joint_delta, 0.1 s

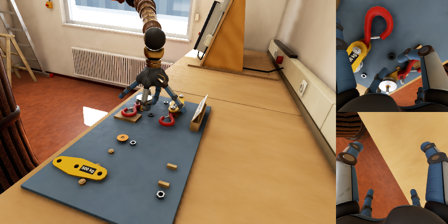R joints 1 98 86 119 82 90 139, 353 -670 1252, 1 -1 -100, 17 -99 1, 195, tips 0 -110 179, 109 0 179, 0 109 179, -109 0 179. L joints 44 89 -111 111 -99 71 -32, 612 179 1016, 0 0 -100, -18 -98 0, 41, tips 0 31 163, 146 0 157, 0 -30 163, -146 0 157. Torso joints 490. Base. Camera 771 -603 1416, -9 88 -47, 99 15 8

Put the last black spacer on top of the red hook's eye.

Rm500500500 L500500500500500500500497t500498500i500500500m500501500r499500500 B500500500
